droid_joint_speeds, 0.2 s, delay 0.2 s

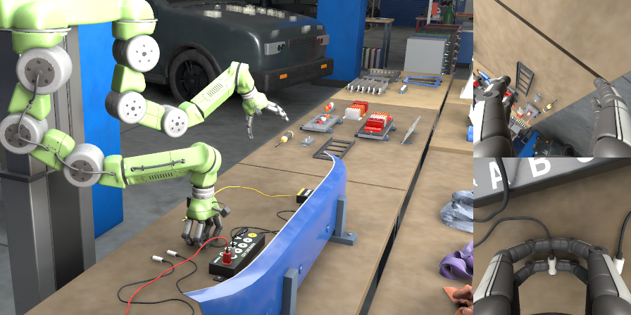R joints -29 -23 68 55 137 123 -91, 420 -9 -3, 1 0 -100, -21 -98 0, 0, tips 18 -5 129, 18 4 130, -18 10 129, -18 -11 129. L joints 60 -14 68 69 146 106 115, 351 664 178, 28 50 -82, -80 -35 -49, 126, tips 18 74 147, 18 -74 147, -18 -74 147, -18 74 147. Torso joints 747. Base. Camera 1043 -1250 705, -37 88 -31, 92 40 2

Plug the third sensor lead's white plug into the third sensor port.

[-0.23, -0.29, 0.25, 0.31, -0.42, 0.04, 0.21, 1.00, 0.000, 0.000, 0.000, 0.000, 0.000, 0.000, 0.000, 0.000, 0.000, 0.000, 0.000, 0.000, 0.00, 0.00, 0.00, 0.00, 0.00, 0.00, 0.00, 0.00, 0.000, 0.000, 0.000, 0.000, 0.000, 0.000, 0.000, 0.000, 0.000, 0.000, 0.000, 0.000, 0.000, 0.000, 0.000, 0.00]
